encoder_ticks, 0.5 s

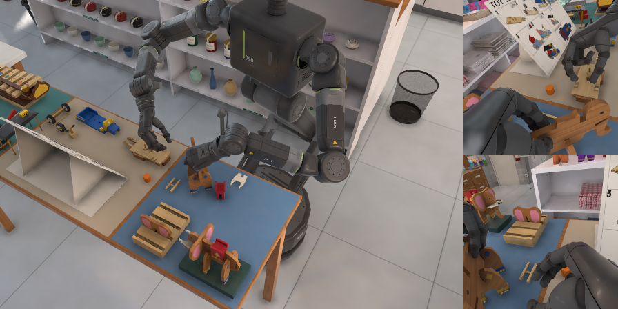R joints 33 57 -50 110 82 -36 32, 422 -127 101, -19 68 -71, 96 26 0, 23, tips 14 28 125, 24 66 126, 7 66 125, -10 41 66, -21 39 60. L joints 43 36 -50 113 59 -65 30, 415 30 120, -19 -33 -92, -82 57 -3, 3, tips 16 -38 124, 24 -56 126, 8 -56 125, -10 -43 56, -22 -42 51. Torso joints 337. Base. Camera 994 720 1149, -49 -45 -74, -67 74 0
2429,2698,1483,3304,2984,1633,2413,23,14,28,125,24,66,126,7,66,125,-10,41,66,-21,39,60,2532,2452,1484,3334,2721,1306,2387,3,16,-38,124,24,-56,126,8,-56,125,-10,-43,56,-22,-42,51,337,0,0,2048

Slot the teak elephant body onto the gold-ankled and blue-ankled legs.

2429,2698,1483,3304,2984,1633,2413,23,14,28,125,24,67,126,7,66,125,-10,40,66,-21,39,59,2522,2451,1478,3327,2712,1313,2383,0,18,-60,115,21,-46,121,6,-45,120,-11,-43,56,-21,-42,51,337,0,0,2048
